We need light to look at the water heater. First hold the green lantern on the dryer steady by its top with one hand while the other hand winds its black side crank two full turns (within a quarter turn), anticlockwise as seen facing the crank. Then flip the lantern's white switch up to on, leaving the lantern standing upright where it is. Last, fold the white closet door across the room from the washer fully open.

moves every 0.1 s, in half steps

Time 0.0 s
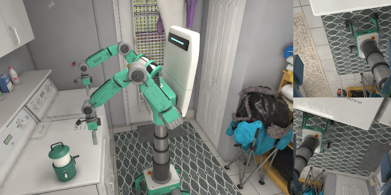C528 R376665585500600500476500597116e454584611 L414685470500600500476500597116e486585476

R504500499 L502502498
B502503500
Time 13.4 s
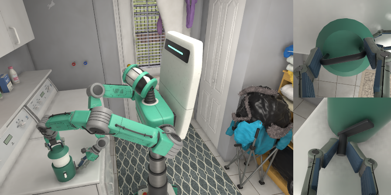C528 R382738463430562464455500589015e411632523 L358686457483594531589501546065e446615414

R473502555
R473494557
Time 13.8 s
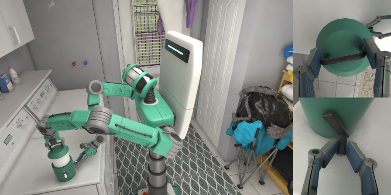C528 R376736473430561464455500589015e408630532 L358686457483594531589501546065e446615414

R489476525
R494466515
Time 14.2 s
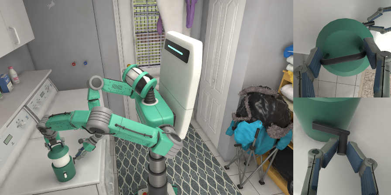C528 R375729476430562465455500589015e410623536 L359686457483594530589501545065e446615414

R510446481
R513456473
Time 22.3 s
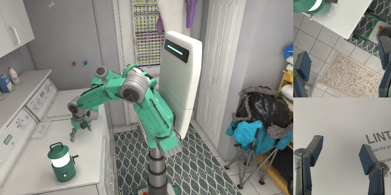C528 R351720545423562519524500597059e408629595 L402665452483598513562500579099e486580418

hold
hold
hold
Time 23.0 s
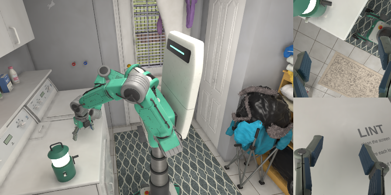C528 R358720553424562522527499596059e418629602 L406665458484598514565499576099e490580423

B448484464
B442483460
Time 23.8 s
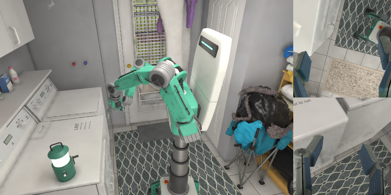C528 R418720607430561537547500588059e484629639 L444664504487598516579500561099e516580449

B485496489
B497498495
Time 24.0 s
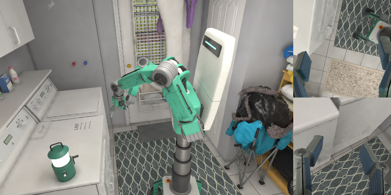C528 R423719610431561538548500587059e490629641 L448664507487598517581500559099e518580451

B505498494
B509496489
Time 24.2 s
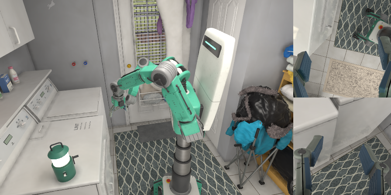C528 R422719610431561539549500587059e490629642 L446665507488598517581500559098e517580451

B513494483
B517493476
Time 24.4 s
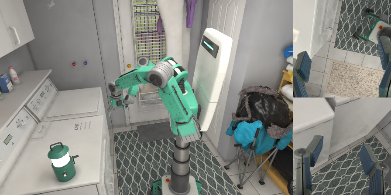C528 R422719614432561541551499586059e491629646 L443665510488598518582500557099e513580454

B521491470
B524489464
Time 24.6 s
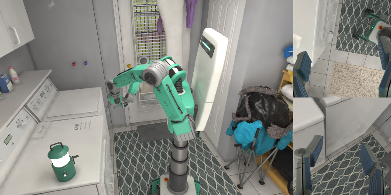C528 R423719623434561544555500583059e493629651 L439664518489598518585500553098e506580458

B528488459
B532487454
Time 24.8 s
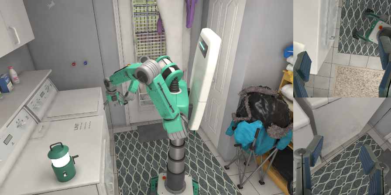C528 R423720634437562547560500580059e495629657 L433665528490598519588500548098e497580465

B535485448
B538482443
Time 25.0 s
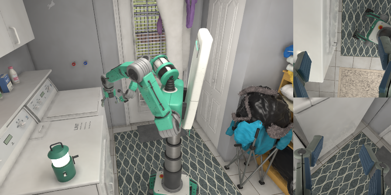C528 R425720647441562552566500575059e498629665 L427664540491598519591500541098e486580473

B541481438
B544479434
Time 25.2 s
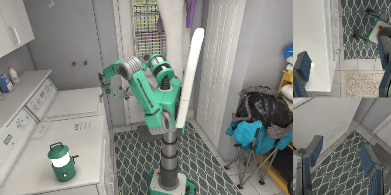C528 R428719663446561557572500569059e503629674 L421665556493598520594500533099e473580484

B546478430
B549477427
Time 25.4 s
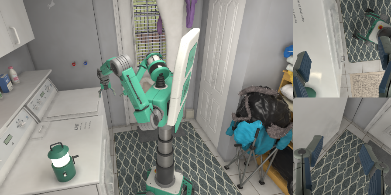C528 R434719680452562562579500561059e510629684 L416665575495598521597500523099e461580498

B551476424
B552475421
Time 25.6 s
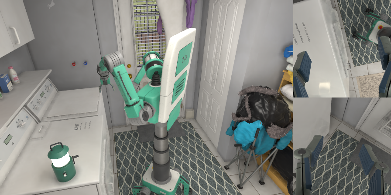C528 R442720699459562567585500552059e518629694 L412665596498598521599500512099e448580514

B554474418
B556473416
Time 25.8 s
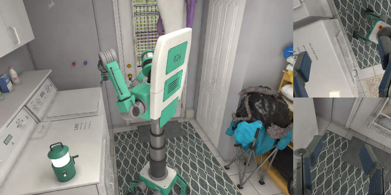C528 R453720717467562572591500542059e528629704 L411665619500598521600500500099e437580533

B557472414
B557471413
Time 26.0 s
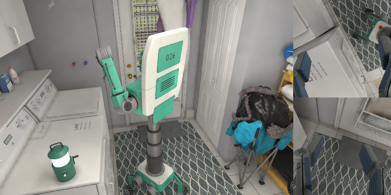C528 R466719735477562575595500530059e539629713 L413665643503598521599500488099e428580555

B558471412
B558471411
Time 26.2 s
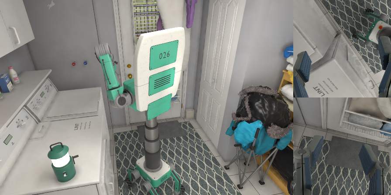C528 R483720752487562578598500517059e552629720 L418665668506598520597500475099e421580578

L506500499 B558471412
B558471412
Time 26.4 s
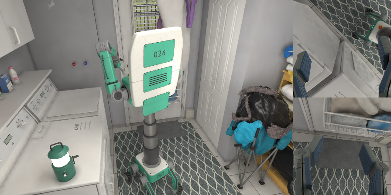C528 R502720767497562579600500504059e566629726 L426665692508598519593500462099e418580602

B557472413
B556473415
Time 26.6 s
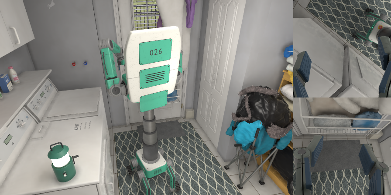C528 R522720779507562578600500491059e581629730 L438665714511598518587500451099e418580626

B555473416
B554474418
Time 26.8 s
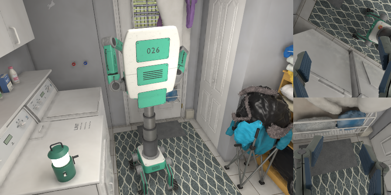C528 R543720787517562577598500479059e595629731 L451665734513598517580500440099e420580649

B552475421
B550476424
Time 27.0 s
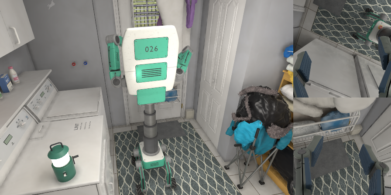C528 R564720793525562574595500468059e608629731 L466665751515598515573500431099e425580670

B548477427
B546478431
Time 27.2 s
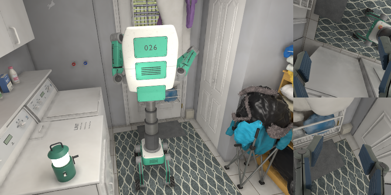C528 R583720796533562571591500458059e621629730 L481665765516598513565500424099e432580689

B543480435
B540481440
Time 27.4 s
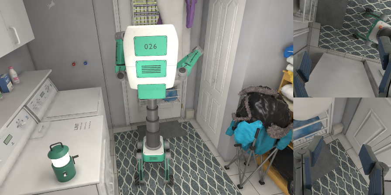C528 R601720797540562568586500449059e632629728 L497665776517598512557500418099e440580705

B537483444
B534484449
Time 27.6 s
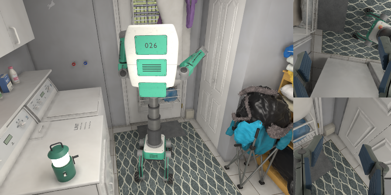C528 R616720797546562564581500442059e641629725 L511665784518598510550500413099e448580719

B531487454
B527488460
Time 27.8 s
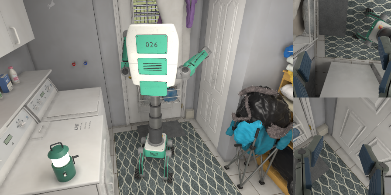C528 R629720795550562561577500437059e648629722 L523664790519598509544500410099e455580729

B523490465
B520492471
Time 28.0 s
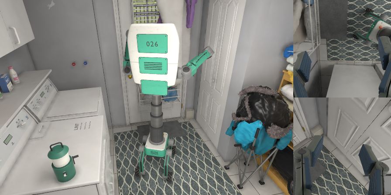C528 R638720794553562558574500433059e654629720 L532665794519598508539500408099e461580737

B516494477
B511495483
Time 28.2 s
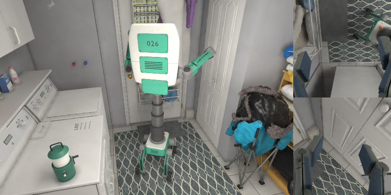C528 R644720792555562556571500430059e657629718 L538664796520598507536500407099e466580742

B507497489
hold
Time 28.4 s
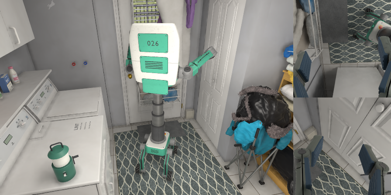C528 R648720792556562555570500429059e659629717 L541665798520598507534500406099e468580744

hold
hold
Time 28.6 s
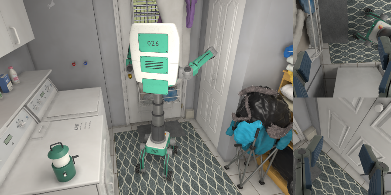C528 R648720791556562555570500428059e659629717 L541664798520598507534500406099e468580744

R517510506502506496500
R543522513505514493500
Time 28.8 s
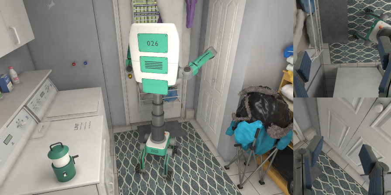C528 R649720792558561555569500427059e659630718 L541664797520598507534500406098e468580745

R564532518505522491500
R574536521507524489500
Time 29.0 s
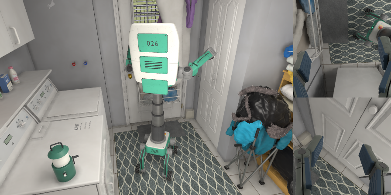C528 R655723794564558551563499422059e658633720 L541664798520598507534500406098e468580745

R578538522508526487500
R578536522508526485497
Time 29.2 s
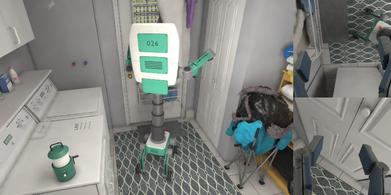C528 R664728797571553546555498417059e657637723 L541664798520598507534500406099e468580744

R576534524508526485500e490554531
R574536523508526487500
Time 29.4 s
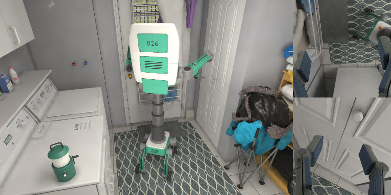C528 R672731799578548540547498412059e656643727 L541664798520598507534500406098e468580744

R574536521508524487500
R570534521508522487496
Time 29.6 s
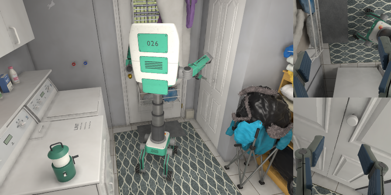C528 R681735802583544534538498408056e655649730 L541664798520598507534500406099e468580744

R558528517507520489500
R543520513507516493500
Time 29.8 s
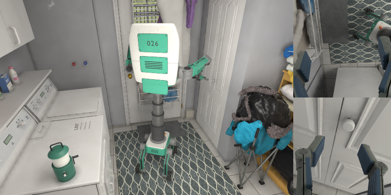C528 R688739804587539528531499405055e653655733 L541664798520598507534500406099e468580744

R521510507
hold
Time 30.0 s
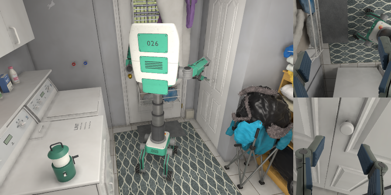C528 R691740805589538525527500404055e652658734 L541665798520598507534500406099e468580744

R496498500500500498500
hold
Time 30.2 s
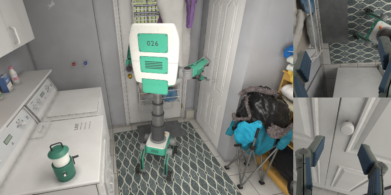C528 R691740805589537526527500404055e652658734 L541664797520598507534500406099e468580744

R498500498500500500500
R502502498
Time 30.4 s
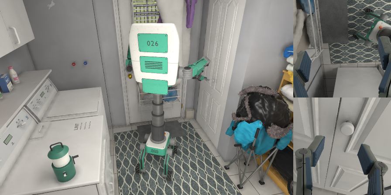C528 R691740805589537525527500404055e652658734 L541664798520598507534500406098e468580744

R520508502
R540516505
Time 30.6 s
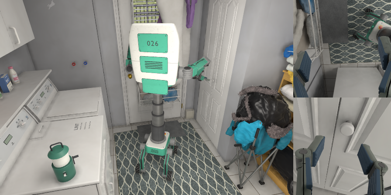C528 R692741805589537525527500404055e652659734 L541664797520598507534500406099e468580744

R554520505
R560522505500500500497
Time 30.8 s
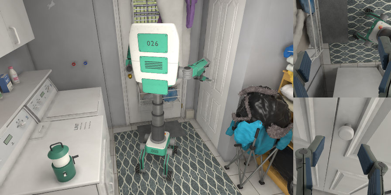C528 R698743806589537525527500404055e652661734 L541664798520598507534500406098e468580744

R558520507
R550520506
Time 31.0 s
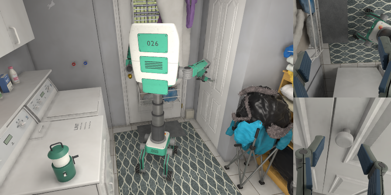C528 R705745807589537525527500404055e653665734 L541664798520598507534500406099e468580744

R538514503
R526510501
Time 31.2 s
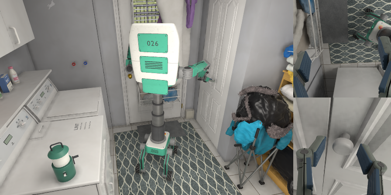C528 R710747808589538525527500404052e653668734 L541664798520598507534500406099e468580744

R512504499
hold
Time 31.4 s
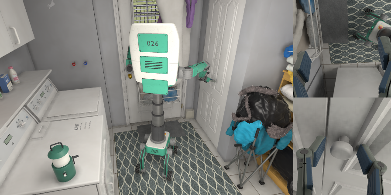C528 R712748808589538525527500404052e652669734 L541664798520598507534500406099e468580744

hold
R496500498500500500460
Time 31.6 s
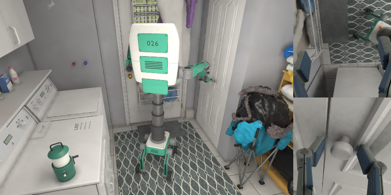C528 R712748808589538525527500404052e653669734 L541664798520598507534500406099e468580744

R498500498500500500460
R498500498500500500460
